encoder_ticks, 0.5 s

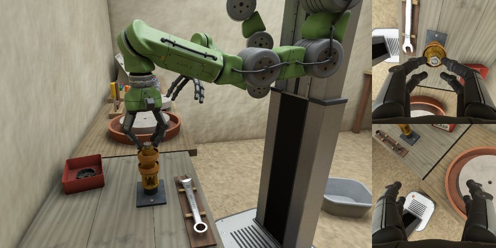R joints 32 -30 15 148 154 150 169, 328 -192 185, 46 35 -82, 50 -86 -9, 126, tips 18 -74 147, 18 74 147, -18 74 147, -18 -74 147. L joints -11 5 67 38 125 141 -46, 557 106 159, 0 0 -100, 100 -3 0, 27, tips 18 21 146, 18 -21 147, -18 -21 147, -18 22 146. Torso joints 744. Base. Camera 670 680 425, -35 -87 -36, -93 37 -1
2407,1704,2214,3730,3801,3749,3966,126,18,-74,147,18,74,147,-18,74,147,-18,-74,147,1926,2105,2808,2475,3475,3654,1529,27,18,21,146,18,-21,147,-18,-21,147,-18,22,146,744,0,0,2048

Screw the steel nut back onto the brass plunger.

2407,1704,2214,3730,3801,3749,3966,126,18,-74,147,18,74,147,-18,74,147,-18,-74,147,1941,2190,2638,2603,3406,3738,2186,27,18,21,146,18,-21,147,-18,-21,147,-18,21,147,744,0,0,2048
